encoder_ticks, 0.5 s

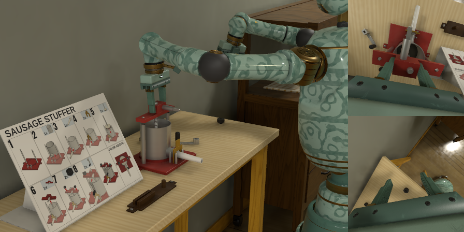R joints 93 11 -70 63 -144 109 38, 630 -51 195, 23 13 -96, -39 -90 -21, 71. L joints 117 75 -107 85 -125 121 161, 438 517 188, -9 -3 -100, -24 97 0, 54. Torso joints 329. Base. Camera -857 1684 727, 69 -66 -31, -69 -72 0
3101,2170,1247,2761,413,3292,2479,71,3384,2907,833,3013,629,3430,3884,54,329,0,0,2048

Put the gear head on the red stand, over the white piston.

3100,2171,1247,2762,413,3292,2480,71,3364,2908,837,3017,638,3405,3900,44,329,0,0,2048
